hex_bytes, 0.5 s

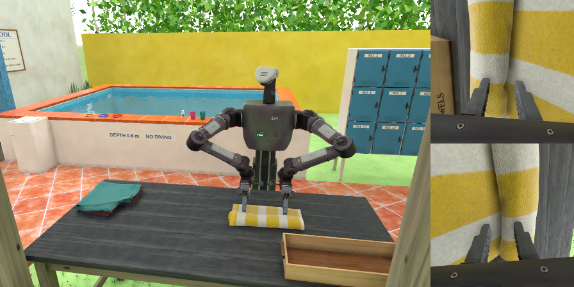R 151 854 1346, -11 74 -67, -12 -68 -73, 31. L 365 852 1313, -11 73 -67, 11 68 72, 34. Base. Camera 898, 0 34 94, 100 1 0

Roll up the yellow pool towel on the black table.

7F295B717B18812802A457F569E7244DD7FF807A02800800800
